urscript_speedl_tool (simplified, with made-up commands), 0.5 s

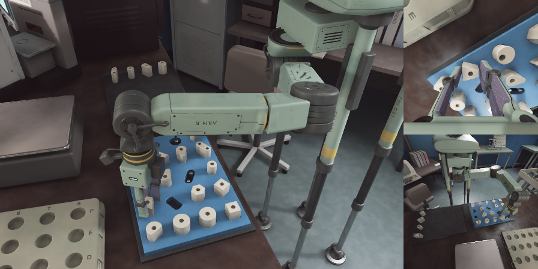R -126 610 499, 0 100 1, 22 -1 98, 39. Base. Camera 659, 0 64 77, 100 0 0

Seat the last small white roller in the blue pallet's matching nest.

speedl(in_tool([0.019, 0.038, -0.074, 0.00, 0.00, 0.03]), a=5)
rq_move(184)
set_base([0.000, 0.000, 0.000])
